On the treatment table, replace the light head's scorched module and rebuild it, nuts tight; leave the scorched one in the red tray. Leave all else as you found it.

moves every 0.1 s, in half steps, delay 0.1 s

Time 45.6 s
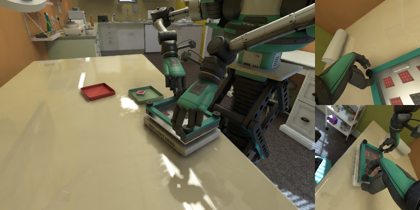C528 R519569407500600500523500403037t515521624i523573625m506572625r490540566l478539559e506506512 L521568347501600500576499565037t515480624i524428625m506427626r490460566l479461560e601480322

L503502500500552503500
R500500500 L500502500500526503500e520508492
Lt499500500
L500504500500502500500
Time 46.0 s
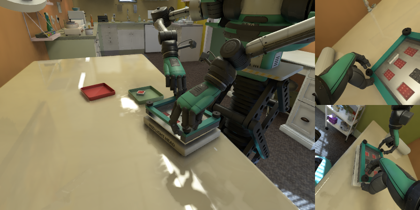C528 R520569407500600500523500403037t515521624i523573625m506572625r490540566l478539559e506506512 L521568347500600500593500536037t516479624i524428625m506427626r490460566l479461560e610481318

hold
hold
R500500500t500503500i500498500m500497500 L502502497500496500500t499497500i499502500m500503500
R499500502t500508500i500492500m500492500 L501502498500494500500t499492500i499508500m500509500
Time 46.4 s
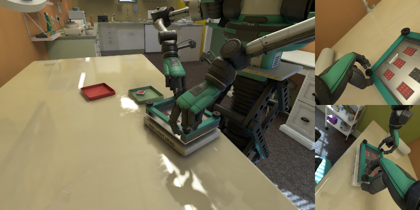C528 R519569407500600500523500403037t515521624i523573625m506572625r490540566l478539559e506506512 L521568347500600500594500535037t516479624i524428625m506427626r490460566l479461560e610481318

Rt500503500i500497500m500498500 L500502497500492500500t499498500i500501500m500502499
R499500502t500507499i500497500m500497499r500500499 L498504499500488500500t501489498i500504499m500505498r500500499l500499498
R499500502t500501500i500498500m500498500r499500500 L498504499500474500500t502480495i499509498m500508497r500500497l500500497
R499500502t500503500i500496500m500495500 L498502499500458500500t503473492i498513497m499513496l501500497
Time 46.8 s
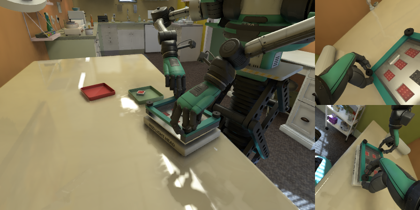C528 R519569407500600500523500403026t515527624i524568625m506567625r490540566l478539559e506506512 L521568346500600500591500542025t515473624i524432625m506433624r490460565l479461559e610481318

Rt500497500i500495500 L497502498498430499500m499509497r500500497l501500497
R497500500500498500500t500502500i500499500m500499500 L495502497498406499500t503478492i499510497m500507497r500500497
R497500500500484500500t501512497i499495498m500495498r501500498l501501499 L493502495497392500500m500506498l500500498
R497500500500464500500t502522494i499491497m499491496r501500497l501501497 L495502494497388500500t505478492r500500497l500500498e420524544
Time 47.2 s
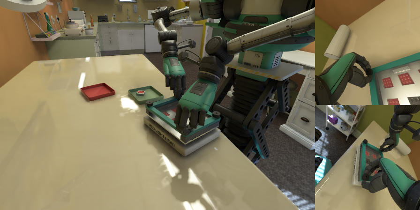C528 R519569408500600500525500403022t515528624i524565625m506564625r489540566l478539559e506506512 L521568347501600501556499583016t513469623i523437624m506439623r490460562l479461555e601484322

R498500499500436500500t502524492i498488496m499489495 L495502494497390500500t507477492l500500498e425526548
R497500498500414500500t502521492i498487496r500500497l501500497 L495500494497392500500i499507498r500499497l500499498
R497500498500400500500i498486496m500489496r500500497l500500498 L496500492498392499500
R497500498500394500500l500500498 L494502491498390499500t508476491r500499498l500499498e448520549
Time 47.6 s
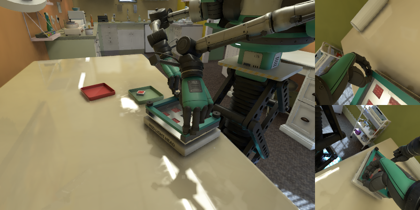C528 R519569408500600500569500428016t516533623i523565625m505562624r490540562l479540556e503507506 L521568347500600501481499598016t511470624i523439624m506439623r490460559l479460553e586490331

R498500499499392502500r500500497l500500498 L494502491497390500500e454516548
R497500500500394503500l500501498 L494500491496394499500t511476492r500499499l500499499
R497500500502394501500 L499502492498402499500t514475492i499508498m500510497l500499499
R496502499502394501500t502521493m500489495r500501498l500501498 L499502492498412499500e480514525
